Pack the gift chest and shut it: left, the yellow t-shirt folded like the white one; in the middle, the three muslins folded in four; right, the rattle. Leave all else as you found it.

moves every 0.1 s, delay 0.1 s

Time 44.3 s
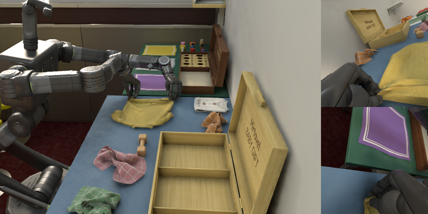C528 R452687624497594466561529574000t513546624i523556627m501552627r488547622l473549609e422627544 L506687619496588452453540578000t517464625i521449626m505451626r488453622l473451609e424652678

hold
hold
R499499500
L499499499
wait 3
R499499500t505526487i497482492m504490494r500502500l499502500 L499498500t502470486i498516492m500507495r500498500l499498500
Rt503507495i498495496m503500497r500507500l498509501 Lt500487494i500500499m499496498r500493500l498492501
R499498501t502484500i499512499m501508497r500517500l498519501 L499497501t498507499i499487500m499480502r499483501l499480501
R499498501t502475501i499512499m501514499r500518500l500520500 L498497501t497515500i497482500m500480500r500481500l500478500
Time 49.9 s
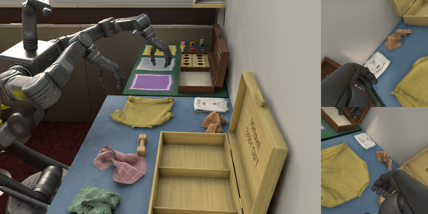C528 R439640558500600500599500511047t515516624i521578625m504578625r487578622l472580609e394611481 L492640621500600500407500538047t515484624i521422626m504423625r488422622l472420609e420609689

hold
hold
R499501502 L501502497500499499500
R499505504500501499500 L503505494
R499509507500502499500 L506509488500498498500
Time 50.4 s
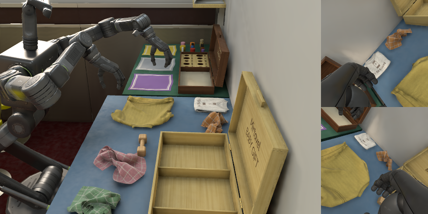C528 R439640558500600499599500511047t515516624i521578625m504578625r487578622l472580609e395611481 L493641621500600500407500537047t515484624i521422626m504423625r488422622l472420609e420610688

R499512510500503499500 L508512484499496497500
R499516512500503498500 L510517479499495496500
R499520514500504498500 L513520477499494495500
R499520515500504498500 L513521475499494495500e509506480
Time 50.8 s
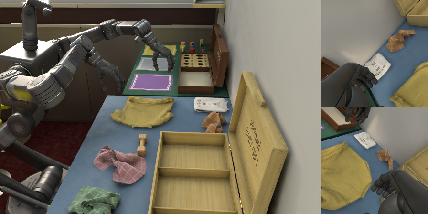C528 R439647563502600499600498507047t515516624i521578625m504578625r487578622l472580609e399613485 L497647613504600499405505532047t515484624i521422626m504423625r488422622l472420609e424612682

R499520515500504498500 L513521474499494494500e510507477
R499520514500504498500 L513521475499494494500e509508477
R499520514500504498500 L513521475499494495500
R499520515500504497500 L514521475498494495500
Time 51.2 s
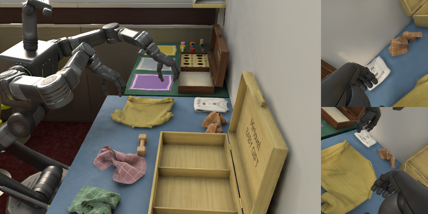C528 R440654568504600499600496502047t515516624i521578625m504578625r487578622l472580609e403615489 L503655604511599498404511524047t515484624i521422626m504423625r488422622l472420609e427614675

R499520516500504497500 L514521475498495495500
R499520515500504498500 L513521475499495495500
R499519515501503498500 L513520476499494495500
R499518513500503498500 L511518477499495495500
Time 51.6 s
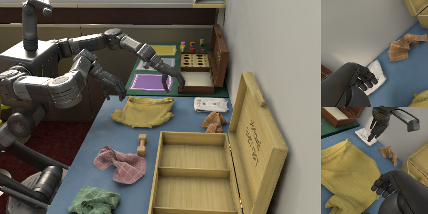C528 R440663574508600499600492496047t515516624i521578625m504578625r487578622l472580609e409618496 L510664594518598498403518516047t515484624i521422626m504423625r488422622l472420609e431620663

R499515510500503498500 L509515482499496495500
R499510508 L507510487499497496500
R499506506500501499500 L504507492500497498500
R499502503500501500500 L502502496
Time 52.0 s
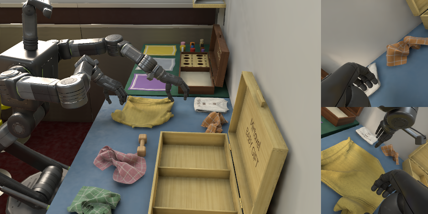C528 R440670579510599499599490492047t515516624i521578625m504578625r487578622l472580609e413622503 L515672585524597498403524509047t515484624i521422626m504423625r488422622l472420609e432625652

R499500501
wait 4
R499499501
hold
hold
R499499501
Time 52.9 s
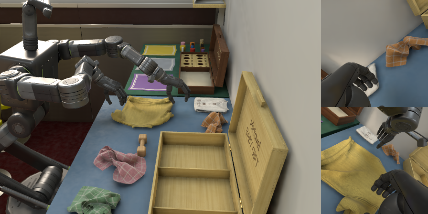C528 R440671580510600499599490491047t515516624i521578625m504578625r487578622l472580609e413622503 L515672584524597498403524508047t515484624i521422626m504423625r488422622l472420609e432625651

hold
R499499501500500499500 L499499500
R499500503500500497500 L499500498
R499503505499500495500 L499502496499500499500
R498506507499500492500 L500505493e500502491
R498510509499500489500e507503515 L501508491500501499500
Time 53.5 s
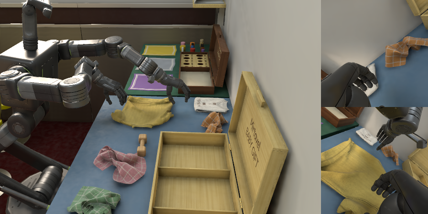C528 R440672581515599498598485492047t515516624i521578625m504578625r487578622l472580609e415623506 L516673583525597498404525508047t515484624i521422626m504423625r488422622l472420609e432626649

R498513510499500488500e508499520 L500510490500501498500
R498515510499500489500e508495521 L500513492
R498516507499500492500e506492518 L500514495
R498516503e503492513 L499515498
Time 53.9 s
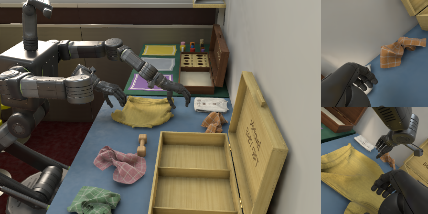C528 R440677585529596497595471492047t515516624i521578625m504578625r487578622l472580609e417622512 L516678579526596497404527509047t515484624i521422626m504423625r488422622l472420609e432628646

R499515501e502495509 L497516500
R499513501e502497507 L497513500
R499510500e501498505 L497510501
R500506500e500496504 L498505500
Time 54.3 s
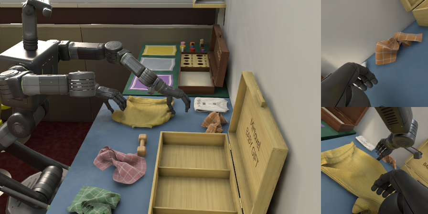C528 R440685585532595497594468492047t515516624i521578625m504578625r487578622l472580609e419620517 L516685579527596497404527509047t515484624i521422626m504423625r488422622l472420609e432632645

R499503500e500497503 L498502500
hold
hold
hold
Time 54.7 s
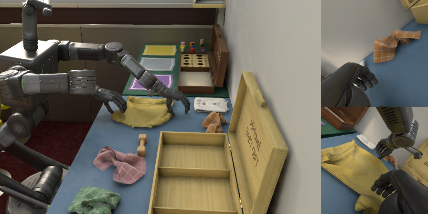C528 R440686585532595497594468492047t515516624i521578625m504578625r487578622l472580609e419619518 L516687579527596497404527509047t515484624i521422626m504423625r488422622l472420609e432633645

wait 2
L499499501
L499500501
R500500500
R500501500 L500500500
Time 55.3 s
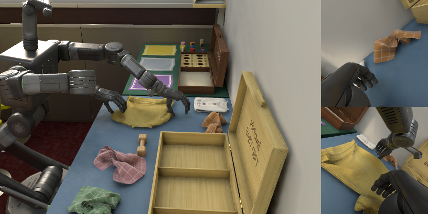C528 R440686585532595497594468492047t515516624i521578625m504578625r487578622l472580609e419619518 L516687579527596497404527509047t515484624i521422626m504423625r488422622l472420609e432633645

L500500500
R499501500 L499501500
hold
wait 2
Rt499499501
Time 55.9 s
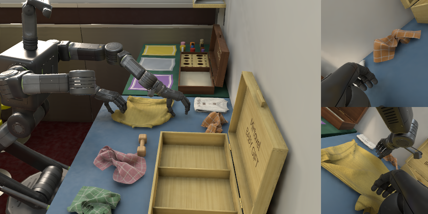C528 R440686585532595497594468492046t515517624i521578625m504578625r487578622l472580609e419619518 L516687579526596497404527509046t515484624i521422626m504423625r488422622l472420609e432633645

Lt501501501
Rt499498501
hold
R499501499 L501500499
R498500498 Lt501502500
R496500496 L502500498
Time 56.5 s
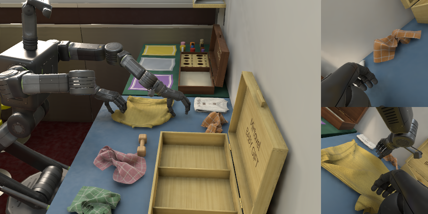C528 R440686585532595497594468492046t515517625i521578625m504578625r487578622l472580609e419619518 L516687579526596497404527509046t515484625i521422626m504423625r488422622l472420609e432633645

R495501495t499497500 L503500497
R494501494500500499500 L505500496
R493501493t499496499 L506499496
R492501492 L506499496
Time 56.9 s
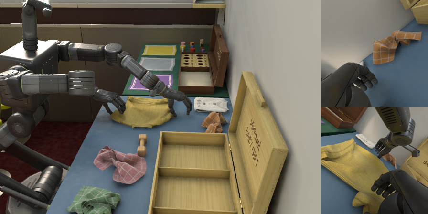C528 R438686583533595497594467492045t515518625i521578625m504578625r487578622l472580609e418619517 L518687578526596497404526509048t515485625i521422626m504423625r488422622l472420609e432634642

R492501492 L506499495
R492502492t499495500 L506498496
R492502493 L506498496
R492502492 L506498496t500499500
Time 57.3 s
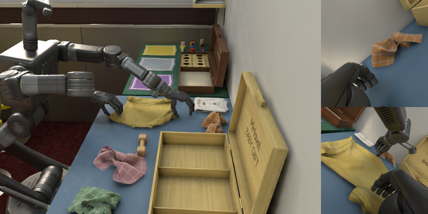C528 R436687580533594497594467492045t515517624i521578625m504578625r487578622l472580609e418619514 L521687576526596497404526509048t516485625i521422626m504423625r488422622l472420609e431635637

R492502492t499494501 L506499495
R492502492 L507499496
R492502493t498493501 L507500496
R493502493 L505500496
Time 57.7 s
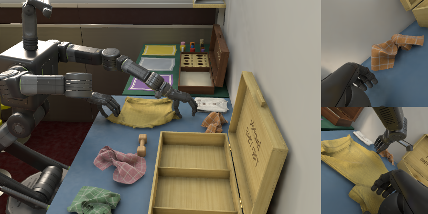C528 R433687576533594498594467492044t516518624i521578625m504578625r487578622l472580609e417619511 L525687573526596497404526509047t515484625i521422626m504423625r488422622l472420609e429637629

R494502494t498492501 L504500497
R495502496t498491501 L503500499
R496502497 L501500500
Rt497491501 L500500500
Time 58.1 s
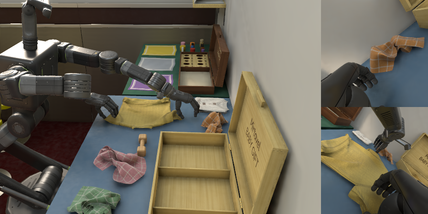C528 R431686575533594498594467492045t516517624i521578625m504578625r487578622l472580609e416619510 L526687572526596497404526509047t515484625i521422626m504423625r488422622l472420609e427638624

hold
Rt497491500
hold
Lt500500499
Rt498491500
Lt500501500
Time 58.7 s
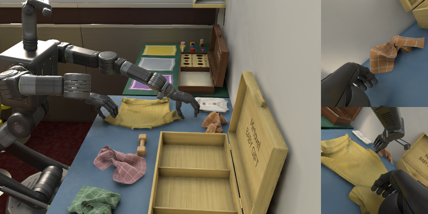C528 R431686575533595498594467492046t515516624i521578625m504578625r487578622l472580609e416619510 L526687572526596497404526509046t515483624i521422626m504423625r488422622l472420609e427638623

Rt498491500 L499499501
hold
hold
Rt498490500i500501500m500502500r500502500l500502500 Lt500500501i500501500m500501500r500502500
R498502499t498483499i500507500m500507500r500507500l500506500 L499499500500500499500t500494500i500507500m500507500r500507500l500506500
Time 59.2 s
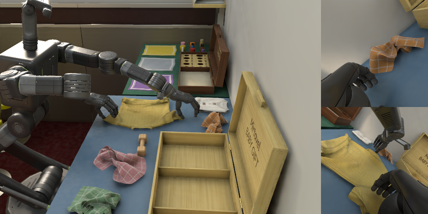C528 R431686574533595498594467492048t515516624i521578625m504578625r487579622l472581609e416619510 L526687572526596497404526509046t515484624i521422626m504423625r488422622l472420609e427638623

R498501499t499476498i500512500m500512500r500512500l500512499 L499500499500501498500t500488500i500512500m500512500r500512500l500511500
R498501499t499472497i500513500m500513500r500513500l500512498 L499500498499502497500t500488500i500513500m500512500r500513500l500511500
R498502499t500474497 L499499498499502497500t500489500i500511500m500511500l500512500
R497502499t501479496 L499499498500502497500t500497500m500506500r500506499l500506500
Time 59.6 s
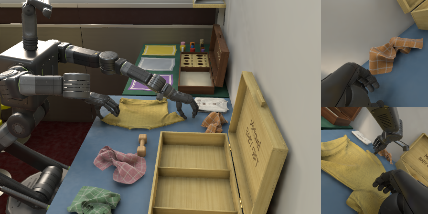C528 R431685574533595498594467492076t513501624i521591626m504591625r487592622l472594608e416618509 L527687571529596496405529510022t515472625i521435626m504435626r488435622l472431609e427638624

R497502499 L499499497500502497500t500497500m500504500l501505500
R497502499t502490497 L499500498499502497500t500498499i500502499m500501499r500505500l501505500
R498501499t502496499 L500500499499502497500t501491498i500505499m500503499r500507500l500507500
R498500499t502501500 L500500499500503497500t500498500i500501500m499500500r500499500l500500499
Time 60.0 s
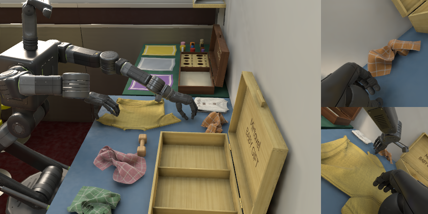C528 R430685573532595497594468492092t514487622i521593626m504593625r487594622l473593608e415618508 L527688570533594495407533513012t515467624i521441625m504440625r488441622l473439610e428638626

Rt502505501 L499500498500503497500t500496499i500502499m500501500r500497500l500497500
R499500499t501507501 L499501498499502498500t499502501i500498500m500499500
R500499500t501509501 L500501497499502498500
R500499500t500507501 L500501498t500502501
